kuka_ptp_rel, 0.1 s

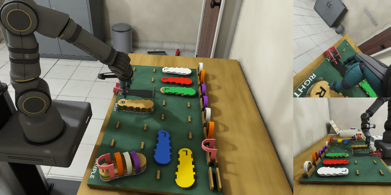R joints -30 1 -7 131 52 41 -104, 328 220 70, 4 -1 -100, 4 100 -1, 38, tips 13 5 105, 13 75 105, 5 37 62. Torso joints 461. Base. Camera 488 -570 650, -8 79 -61, 99 10 1

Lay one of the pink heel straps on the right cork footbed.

PTP_REL {A1 -2.03, A2 -0.45, A3 2.28, A4 0.95, A5 1.78, A6 -4.41, A7 1.27}
GRIP(33.6)
SET_thumb({thumb_x 0.0, thumb_y -5.0, thumb_z 0.0})
SET_index({index_x 0.0, index_y 1.2, index_z -0.3})
SET_middle({middle_x 0.0, middle_y -0.8, middle_z 1.4})
